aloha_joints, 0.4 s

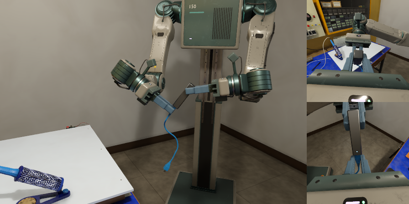R joints 34 -1 78 57 -99 -81, 668 -63 259, 4 83 -56, 99 5 14, 15. L joints 30 -5 81 74 -89 -77, 656 -3 325, 7 -98 -18, -99 -5 -15, 22. Torso joints 929. Camera 1426 121 524, -91 -30 -29, -31 95 -1
[0.531, -0.080, 1.411, 1.296, -1.556, -1.342, 0.20, 0.586, -0.010, 1.361, 0.988, -1.735, -1.407, 0.13, 0.929]

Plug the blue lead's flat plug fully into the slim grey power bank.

[0.530, -0.080, 1.413, 1.296, -1.557, -1.340, 0.46, 0.587, -0.007, 1.355, 1.001, -1.733, -1.416, 0.00, 0.929]
